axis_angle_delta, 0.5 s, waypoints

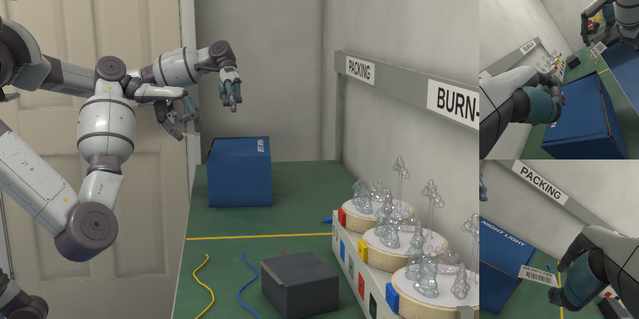R 603 76 246, 41 -3 -91, 91 -9 41, 19, tips 22 31 152, 22 86 155, 9 54 92. L 737 391 241, 9 -30 -95, -25 92 -31, 0, tips 44 -96 117, 40 -136 150, 7 -50 81. Base. Camera 699 -1382 538, 3 97 -25, 100 -4 -2

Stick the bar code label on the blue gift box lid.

right position: 0.0 -0.1 0.0; rotation: -0.71 -0.52 -0.47 0.8; gripper: 2.2; thumb: 0.0 -0.3 0.1; index: 0.0 -0.1 0.0; middle: 0.0 0.0 0.0
left position: 0.0 0.0 0.0; thumb: 0.0 0.0 0.0; index: 0.0 0.1 0.0; middle: 0.0 0.0 0.0
base: 0.0 0.0 0.0
